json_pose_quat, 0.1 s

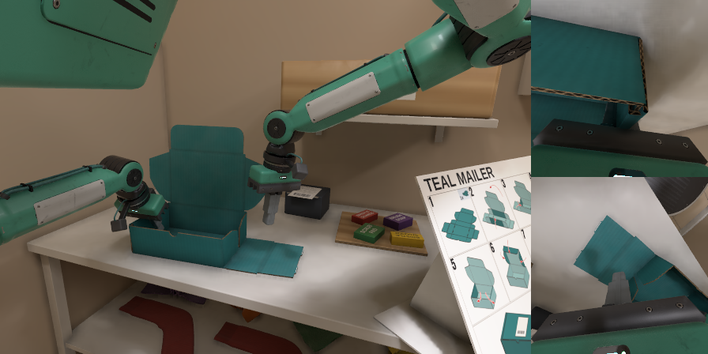R 502 -231 102, 5 14 -99, -55 83 9, 0. L 613 63 26, 52 -14 -84, 28 96 1, 9. Base. Camera -163 -215 377, 97 -1 -26, -1 -100 2
{"right": {"position": [0.502, -0.231, 0.102], "rotation": [0.042, -0.288, 0.955, 0.061], "gripper": 0.000}, "left": {"position": [0.613, 0.063, 0.026], "rotation": [0.279, 0.135, 0.950, -0.034], "gripper": 0.009}, "base": [0.000, 0.000, 0.000]}

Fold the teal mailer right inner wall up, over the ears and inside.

{"right": {"position": [0.497, -0.254, 0.097], "rotation": [0.031, -0.155, 0.985, 0.063]}, "left": {"position": [0.614, 0.063, 0.011], "rotation": [0.282, 0.138, 0.949, -0.036], "gripper": 0.000}}
